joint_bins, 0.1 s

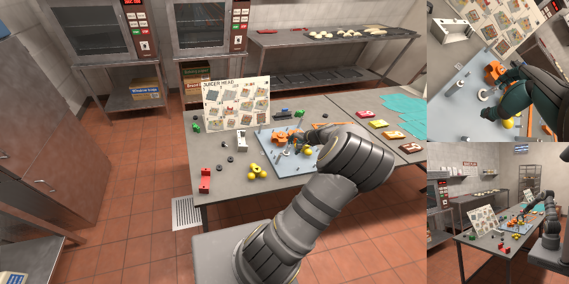R joints 63 30 16 97 34 30 -71, 442 -330 130, 0 -2 -100, 99 -11 0, 53, tips 12 7 104, 18 72 105, 3 72 105. Torso joints 591. Base. Head -12 47. Camera 17 142 713, 67 -14 -73, -20 -98 0

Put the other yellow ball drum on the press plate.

133 120 134 141 133 132 112 167 128 128 128 128 128 128 128 128 128 128 128 128 128 128 128
